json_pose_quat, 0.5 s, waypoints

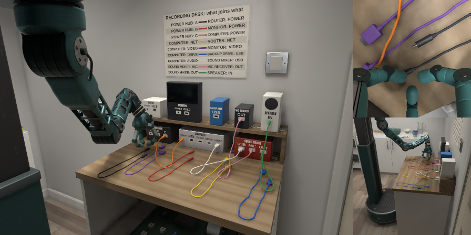R 546 135 29, 0 0 -100, -41 91 0, 20, tips 0 -18 137, 16 9 137, -16 9 136. Base. Camera -258 -480 430, 85 46 -26, 47 -88 -2
{"arm": {"position": [0.546, 0.135, 0.029], "rotation": [0.001, 0.210, -0.978, -0.002], "gripper": 0.020, "thumb": [0.000, -0.018, 0.137], "index": [0.016, 0.009, 0.137], "middle": [-0.016, 0.009, 0.136]}, "base": [0.000, 0.000, 0.000]}

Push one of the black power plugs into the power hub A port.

{"arm": {"position": [0.546, 0.133, 0.000], "rotation": [0.001, 0.213, -0.977, -0.001]}, "base": [0.000, 0.000, 0.001]}
